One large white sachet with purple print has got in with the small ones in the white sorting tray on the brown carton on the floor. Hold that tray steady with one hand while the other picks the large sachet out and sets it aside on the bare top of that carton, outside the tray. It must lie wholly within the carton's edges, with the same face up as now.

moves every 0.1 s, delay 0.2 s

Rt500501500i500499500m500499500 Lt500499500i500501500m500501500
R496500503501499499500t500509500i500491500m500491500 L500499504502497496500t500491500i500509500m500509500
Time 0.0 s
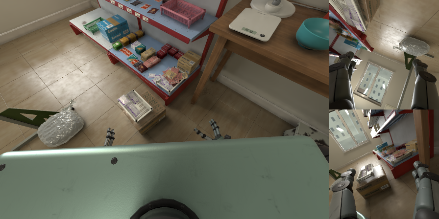C564 R558659300449507586582533546126t500425646i512574647m488574647e594599194 L409659278451550571436535432126t500575645i512426647m488426647e442589169

R490500507503497499500t500512500i500488500m500488500 L499499510505492490500t500488500i500512500m500512500
R486501511505496498500t500511500i500489500m500489500 L499499516507488485500t500489500i500511500m500511500
R483501513505495498500t500508499i500490499m500490499 L499498520508486481500t500492500i500511500m500511500
R480501514505494497500t500506500i500489500m500489500 L499497522508484479500t500493500i500511500m500511500
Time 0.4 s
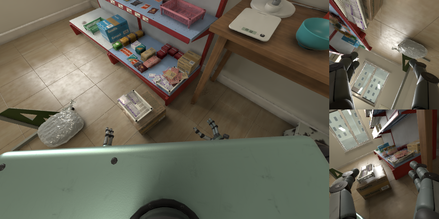C564 R554660302447504584581530550108t500436646i512562647m488562647e591602196 L409659282450552570449547428109t500564646i512438647m488438647e443592171

R478501515506494497500t500506500i500489500m500489500 L498497523509483477500t500494500i500511500m500511500
R477502517506493497500t500506500i500488500m500488500 L498498525510481475500t500494500i500511500m500511500
R475501518506491497500t500507500i500489500m500489500 L498497528509480474500t500494500i500511500m500511500
R474501519505490497500t500508500i500489500m500489500 L498497530508478473500t500493500i500511500m500511500
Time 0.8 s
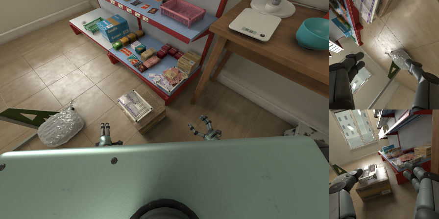C564 R544660309439499579577521559088t500444646i512549647m488549647e583610201 L409658292452559564488568428088t500556646i512450647m488450647e441601178

R472501521505490496500t500508500i500488500m500488500 L498497531508477471500t500492500i500511500m500511500
R472502521504490496500t500509500i500488500m500488500 L498496531508476471500t500491500i500512500m500512500
R471502521504489496500t500509500i500494500m500494500 L497495532507475471500t500491500i500511500m500511500
R470501522503488496500t500509500i500495500m500495500 L497496533506475470500t500491500i500505500m500505500
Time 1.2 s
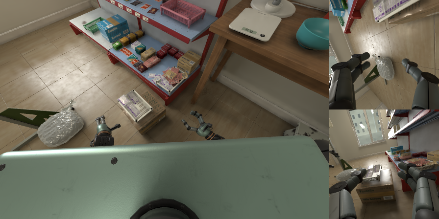C564 R532661317428497570569513571065t500453646i512535647m488535647e576618211 L408657305459571557541570442066t500547646i512464647m488464647e431614192

R469501522503487495500t500511500i500496500m500496500 L497497533505475470500t500490500i500504500m500504500
R470501522502487495500t500504500i500499500m500499500 L497496533503475470500t500489500
R470501523501487495500t500506499i500493499m500493499 L497495534502474470500t500495499i500506499m500506499
R470500523501487495500t500504500i500499500m500499500 L497496533501475471500t500497500i500501500m500501500
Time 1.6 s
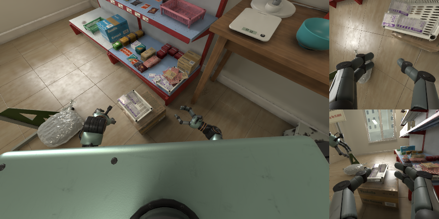C564 R519662326417499555555505583049t500464646i512530647m488530647e569624225 L407656319473583549585545471048t500535646i512470647m488470647e412620213

R470500522500487494500t500506499i500496499m500496499 L497496533500476471500t500497500
R471500521500487494500t500512497i500493498m500493498 L497496532499477471500i500498500m500498500
R471500521500487494500t500502500i500501500m500501500 L497496531499477472500
R472500521499487493500 L497496529498479473500
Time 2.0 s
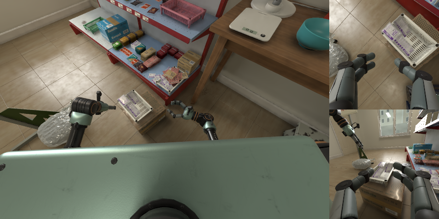C564 R505662335408505538538501592037t500471645i512526646m488526646e562627241 L406655333494590543600504506042t500531646i512472647m488472647e398617231

R474500520499487493500i500505501m500505501 L497496528497481474500
R475499518499488493500 L497496527497483476500
R476499517499489493500t500499500 L498497525497484477500
R478499516499490493500 L498497523496486479500
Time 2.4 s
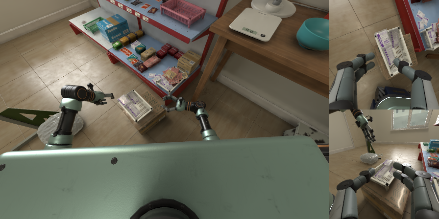C564 R494663344403515520520499598041t500471645i512529646m488528646e555626258 L406654346517590540588468536042t500530646i512471647m488471647e393614244

R480500515499491493500 L498497521496488481500
R483500513499492494500 L499497518497490483500
R485499511499493495500 L499498516497492485500
R490499507499495496500 L499498510498495490500
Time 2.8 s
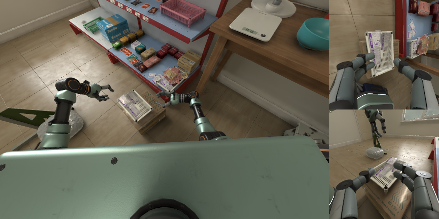C564 R485664350403524506506500600042t500470645i512529646m488529646e549622272 L405653355536585540566447553042t500530646i512471647m488471647e392611253

L500498504
R499498500
hold
hold
